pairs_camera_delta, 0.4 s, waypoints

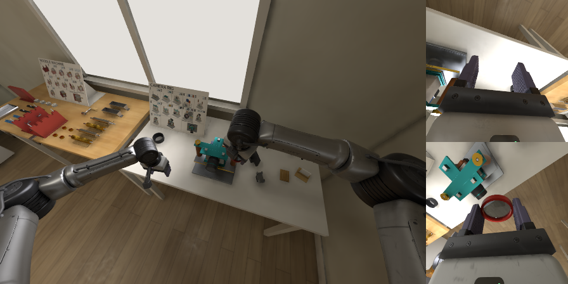R 89 42 513, 6 45 89, 72 60 -35, 56. L -244 134 661, 1 60 80, -99 -13 11, 66. Base. Camera 778, 0 -60 -80

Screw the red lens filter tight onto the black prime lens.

R: position x=-17 y=+21 z=+21 rotation rx=+7.1 ry=-12.2 rz=-39.6 grip=-10 | L: position x=+0 y=+0 z=+0 | base forward=+0 left=+0 turn_left=+0.0
